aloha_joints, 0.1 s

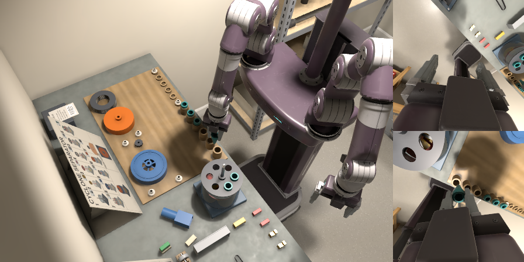R joints -27 16 40 108 -1 16 -9, 332 -50 193, 1 0 -100, 61 -79 1, 30. L joints 52 2 18 124 0 34 -20, 233 412 320, 0 1 -100, 53 -85 0, 94. Torso joints 849. Base. Camera 806 540 1313, -31 -47 -82, -85 53 1
[0.907, 0.043, 0.322, 2.168, -0.003, 0.600, -0.346, 1.00, -0.473, 0.273, 0.694, 1.890, -0.025, 0.279, -0.157, 0.32, 0.849, 0.000, 0.000, 0.000]

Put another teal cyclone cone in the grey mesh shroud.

[0.908, 0.044, 0.322, 2.167, -0.001, 0.601, -0.349, 1.00, -0.576, 0.303, 0.620, 1.808, 0.009, 0.406, -0.245, 0.00, 0.849, 0.000, 0.000, 0.000]
